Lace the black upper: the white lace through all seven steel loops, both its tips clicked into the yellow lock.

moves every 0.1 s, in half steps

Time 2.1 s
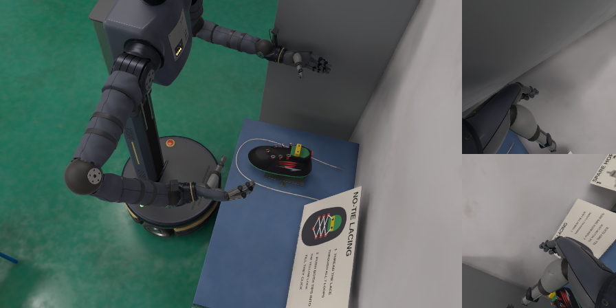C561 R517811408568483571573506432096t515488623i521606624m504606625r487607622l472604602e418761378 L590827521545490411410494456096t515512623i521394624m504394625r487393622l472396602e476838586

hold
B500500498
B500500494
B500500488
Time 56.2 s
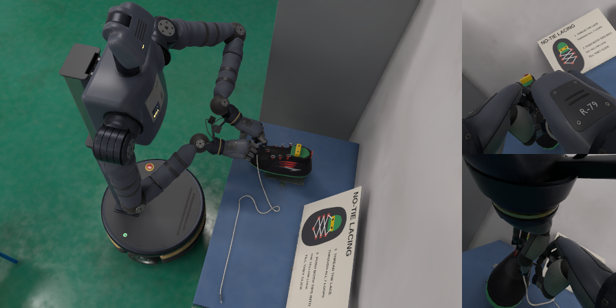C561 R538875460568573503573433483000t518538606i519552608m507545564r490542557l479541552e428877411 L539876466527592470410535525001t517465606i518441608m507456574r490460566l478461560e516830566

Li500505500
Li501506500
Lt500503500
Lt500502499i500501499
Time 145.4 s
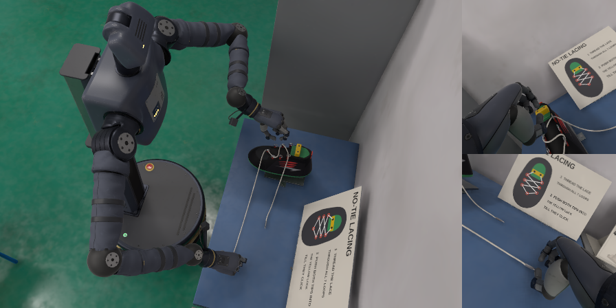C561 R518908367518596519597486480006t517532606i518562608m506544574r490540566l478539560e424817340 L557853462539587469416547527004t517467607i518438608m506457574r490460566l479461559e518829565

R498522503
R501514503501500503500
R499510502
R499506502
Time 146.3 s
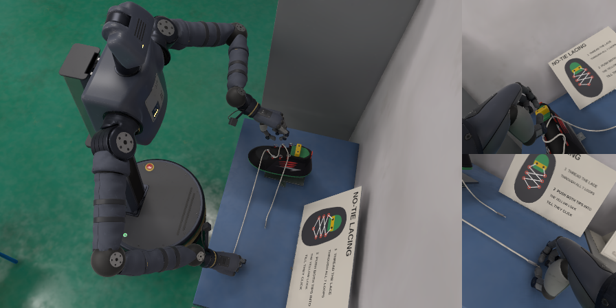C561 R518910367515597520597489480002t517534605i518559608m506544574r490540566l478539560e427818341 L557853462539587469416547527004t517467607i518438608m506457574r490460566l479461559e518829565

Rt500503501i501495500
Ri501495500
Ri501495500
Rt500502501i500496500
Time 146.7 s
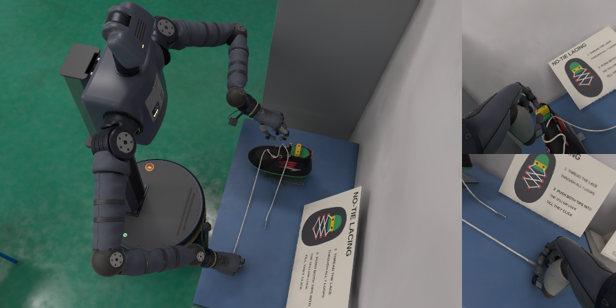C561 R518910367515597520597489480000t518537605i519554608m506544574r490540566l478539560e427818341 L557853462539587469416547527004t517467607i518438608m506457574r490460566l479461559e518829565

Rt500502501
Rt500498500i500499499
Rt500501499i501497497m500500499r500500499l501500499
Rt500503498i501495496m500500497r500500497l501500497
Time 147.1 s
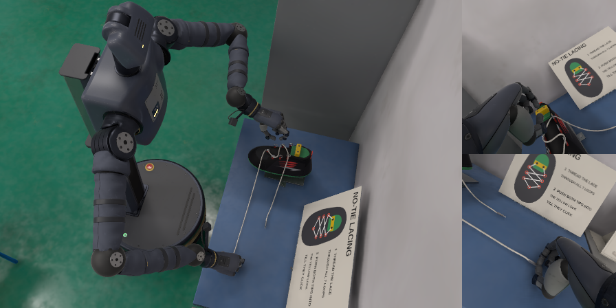C561 R518911367515597520597489480000t518537605i519552608m506544574r490540566l478539559e427818341 L557853462539587469416547527004t517467607i518438608m506457574r490460566l479461559e518829565

Ri501495497
Rm500500497r500500497
Rm500500497r500500497l501501497
Rm500500497
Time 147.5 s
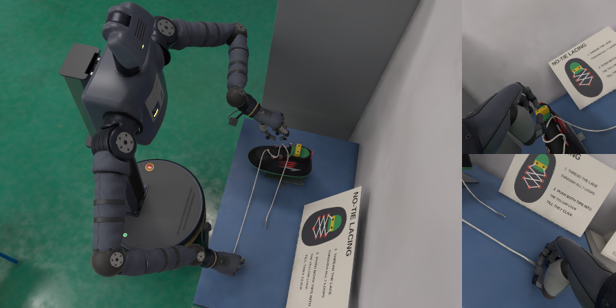C561 R518911367515597520597489480000t518537605i519552608m506544570r490540562l479539556e427818341 L557853462539587469416547527004t517467607i518438608m506457574r490460566l479461559e518829565

Rm500500497r500500497
Rm500500497r500500497l500500498
Rt500505498i501494496m500500497l500500498
R500498500t500507497i501492495m500500497r500501498
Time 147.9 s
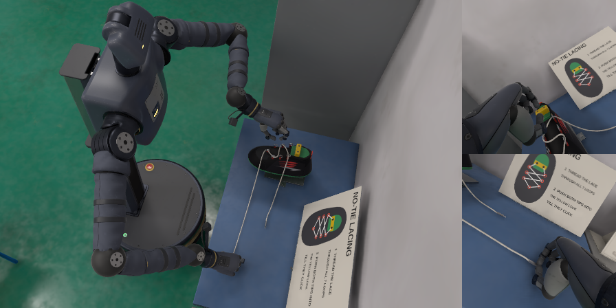C561 R518911367515597520597489480000t518537605i519552608m506544566r491540558l479540553e427818341 L557853462539587469416547527004t517467607i518438608m506457574r490460566l479461559e518829565

R500492500t501507497m500500497r499501498l500501499
R502480501t501506497i502493496m500501498l500501499
R502468504498500496500t500503499i501495498m500501498r499501498 L500496500
R506452506496500491500i500497498m500501499r500502499l500501499 L500492500
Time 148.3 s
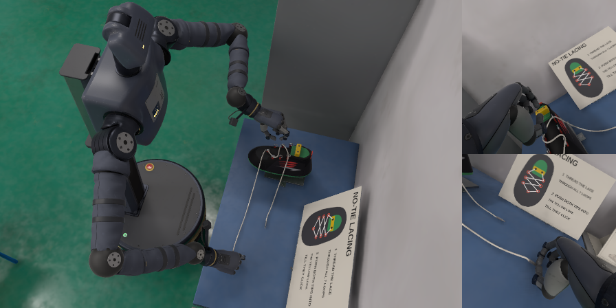C561 R518905368517597519597487480000t518537606i521551608m506545563r490542556l479541552e426816340 L557853462539587469416547527004t517467607i518438608m506457574r490460566l479461559e518829565

R508438510497502486500m500500501l500501500 L498490499498500499500
R511426512495502482500 L498488499
R512420515494502480500r500500501 L498486499499500497500
R514418516493502477500 L498484499
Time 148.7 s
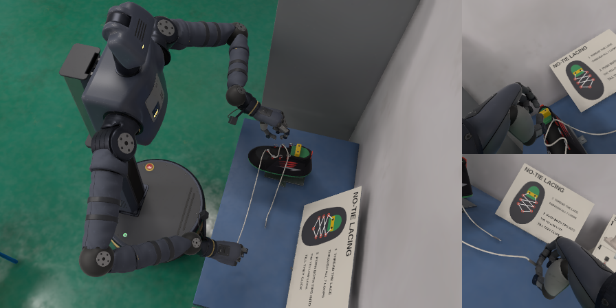C561 R521889370530594514594473479000t517537606i519551608m506545564r490543557l478542552e420812339 L557850461540586469417548527004t517467607i518438608m506457574r490460566l479461559e518828564

R514418516493502477500 L498484499
R515418517495502478500 L498482499499500497500
R515420517494502480500 L501480498
R517420522494502480500 L501472498498500496500
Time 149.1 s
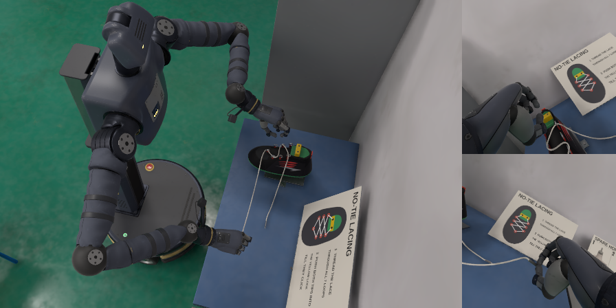C561 R525873373544589510589459479000t517537606i519551608m506545564r490542557l478542552e417807339 L557846461541586468417549527004t517467607i518438608m506457574r490460566l479461559e519827564

R519418526494502480500 L501460498499500494500
R521418530494500480500 L500448500500500493500e512476496
R523420534496500481500i500497499 L500440500498500492500e514472497
R523420538496500481500 L501436498498500492500e514472497
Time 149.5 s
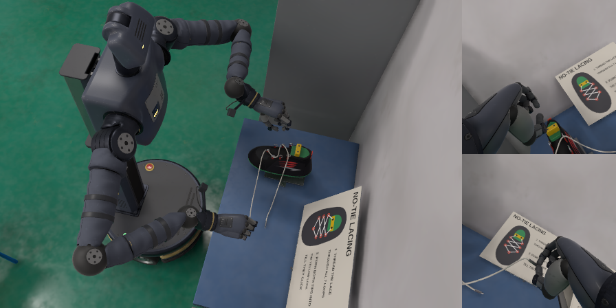C561 R530852380558581505580443481000t517537606i519551608m506545564r490542557l478542552e418806339 L557834461546582467420555526004t517467607i518438608m506457574r490460566l479461559e521823563

R523418538496500481500 L503434499498500492500e513472494
R523418538497500482500 L501432498498500492500e513472494
R522420540497500482500 L501434498496500491500e512472493
R524422541496500481500 L501434498496500491500
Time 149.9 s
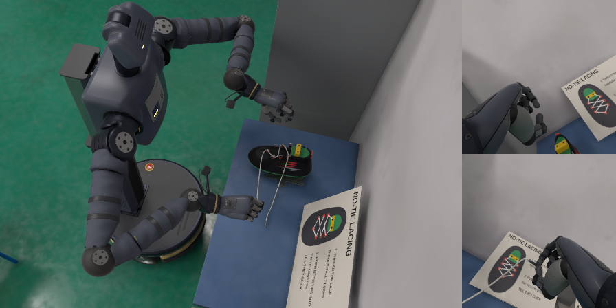C561 R536834389569572503571432483000t517537606i519551608m506545564r490542557l478542552e423809339 L558819460551578465424560525004t517467607i518438608m506457574r490460566l479461559e524817562

R524426544495500482500 L501438498498500492500
R523430550496500483500 L501446498499500494500
R521438556496500483500e564528512 L500454496499500494500
R521448563498500485500 L499462494498498496500
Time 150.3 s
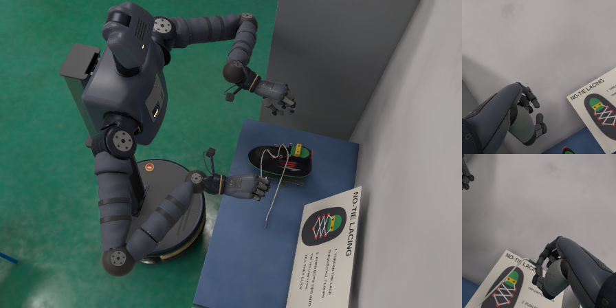C561 R541819400578563500562423485000t517537606i519551608m506545564r490542557l478542552e435815341 L558807459555576465427564524004t517467607i518438608m506457574r490460566l479461559e526812560

R521454568497500486500 L499468494497498498500
R520456569497500486500 L500472493497500498500
R520458572497500486500 L500472493497500498500
R520458572497500486500e589524547 L499472494e506482490
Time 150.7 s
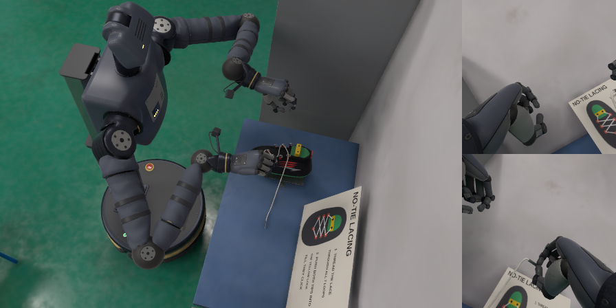C561 R546809415583555499555417487000t517537606i519551608m506545564r490542557l478542552e453824348 L558801458556574463428566522004t517467607i518438608m506457574r490460566l479461559e528809557

R519458571496500488500 L499472494497500501500e506480490
R519458571496500488500 L497472493496500500500e506486487
R519460571497500486500 L497474493e505488492
R517464563498500489500 L499478494498500499500
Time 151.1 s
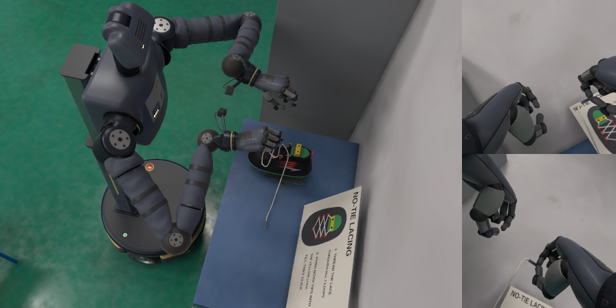C561 R551800431588547498546412489000t517537606i519551608m506545564r490542557l478542552e472827360 L558795456556573462428566520004t517467607i518438608m506457574r490460566l479461559e529806555

R513470554498498492500 L499480494498500499500
R510478537500500493500 L498486496
R505486522499500494500 L499490497498498499500
R501494510
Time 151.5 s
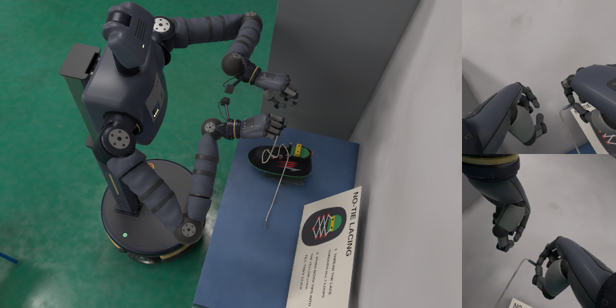C561 R553796437590543497543410490000t517537606i519551608m506545564r490542557l478542552e480827367 L558793456557573461428567519004t517467607i518438608m506457574r490460566l479461559e530804553

hold
hold
hold
R500500500
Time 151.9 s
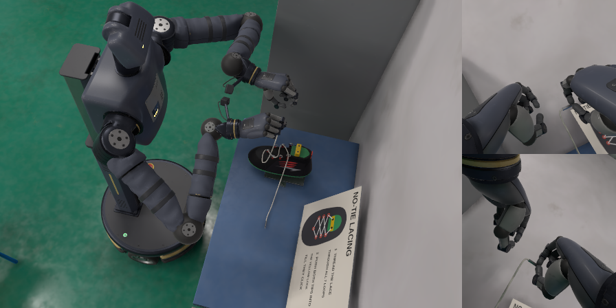C561 R553796438590543497543410491000t517537606i519551608m506545564r490542557l478542552e480827368 L558792456557572461428567519004t517467607i518438608m506457574r490460566l479461559e530804553

hold
hold
hold
hold
hold
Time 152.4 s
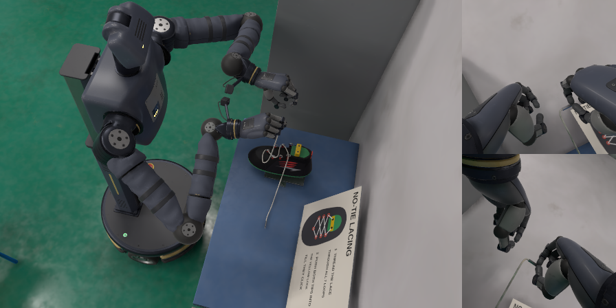C561 R553796438590543497543410491000t517537606i519551608m506545564r490542557l478542552e480827368 L558792456557572461428567519004t517467607i518438608m506457574r490460566l479461559e530804553

hold
hold
L493500488
Rt501504498i500498499 L489502476503496499500
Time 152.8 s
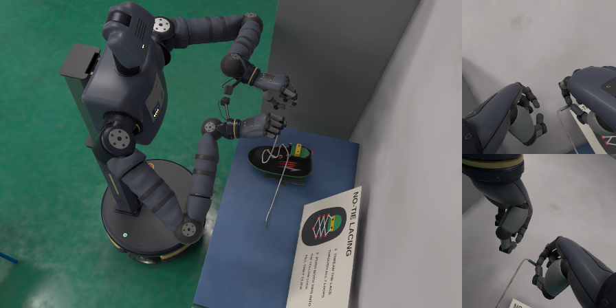C561 R553796438590543497543410491000t517537606i519551608m506545564r490542557l478542552e480827368 L557793454557572461428567519004t517467607i518438608m506457574r490460566l479461559e530804552

L484504466506494499500
L480508461507492500500
L481508462506492499500
L486506465506494499500e508484450
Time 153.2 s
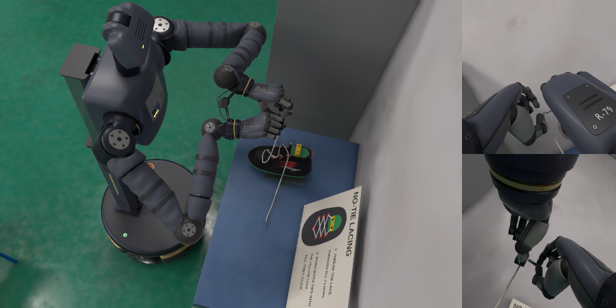C561 R553796438590543497543410491000t517537606i519552608m506545564r490542557l478542552e480827368 L553794446560573468428567518004t517467607i518438608m506457574r490460566l479461559e532803540

L496508476
L502512485
L507512493
L506508494
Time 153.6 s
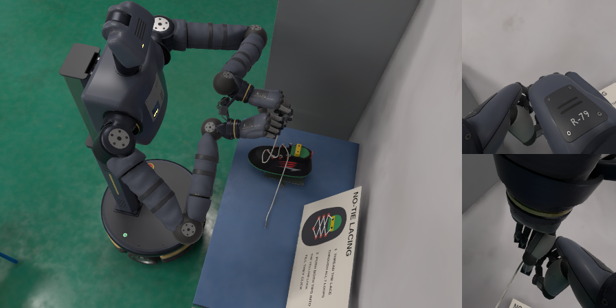C561 R553796438590543497543410491000t517537606i519552608m506545564r490542557l478542552e480827368 L554796443560574469427566518004t517467607i518438608m506457574r490460566l479461559e533802535

hold
hold
hold
hold
Lt500497500i500505500
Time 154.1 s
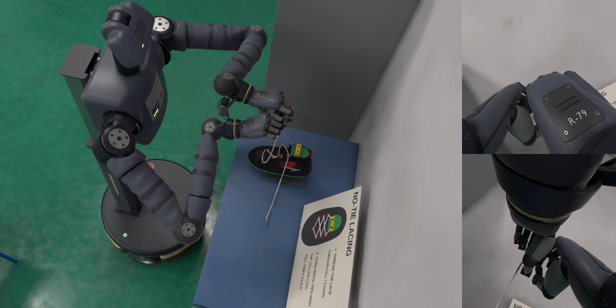C561 R553796438590543497543410491000t517537606i519552608m506545564r490542557l478542552e480827368 L554797443560574469427566518004t517467607i518438608m506457574r490460566l479461559e533803535

Lt500496500i501505500
Li501506500
Li501506500
Li500506500
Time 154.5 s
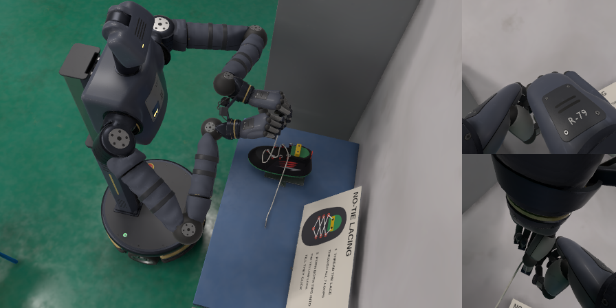C561 R553796438590543497543410491000t517538606i519552608m506545564r490542557l478542552e480827368 L554797443560574469427566518000t517463607i519445609m506456574r490460566l479461559e533803535

Lt500503499i500501499
Lt501500498i501502497m500500499r500500499
Lt501497497i501504496m500500497r500500497l501500497
Li501504498
